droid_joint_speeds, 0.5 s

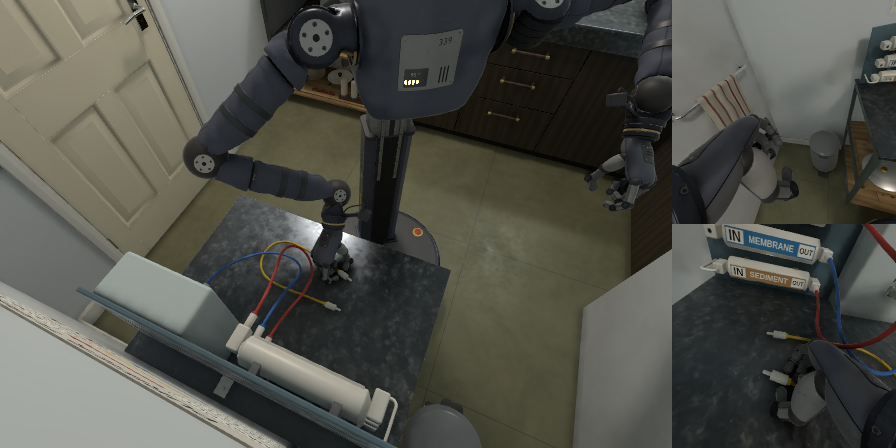R joints 32 57 -98 123 -16 -81 153, 353 -230 -4, 32 28 -90, 66 -75 0, 13, tips 18 27 106, 18 65 108, 6 44 74, -10 40 66, -21 39 59. L joints 63 106 -88 134 71 -21 43, 381 328 228, 8 -41 -91, -100 0 -9, 20, tips 17 -23 106, 17 -71 108, 6 -44 74, -10 -40 66, -22 -39 59. Torso joints 817. Base. Camera 763 -276 855, -56 6 -83, 15 99 -4

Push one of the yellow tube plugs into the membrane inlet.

[0.00, 0.00, 0.00, 0.00, 0.00, 0.00, 0.00, 0.97, 0.000, 0.010, 0.000, 0.003, -0.013, 0.000, 0.000, 0.000, 0.000, 0.000, 0.000, 0.000, 0.000, 0.000, 0.000, 0.00, 0.00, 0.00, 0.00, 0.00, 0.00, 0.00, 0.79, 0.000, 0.000, 0.000, 0.000, 0.000, 0.000, 0.000, 0.000, 0.000, 0.000, 0.000, 0.000, 0.000, 0.000, 0.000, 0.000, 0.000, 0.000, 0.000]
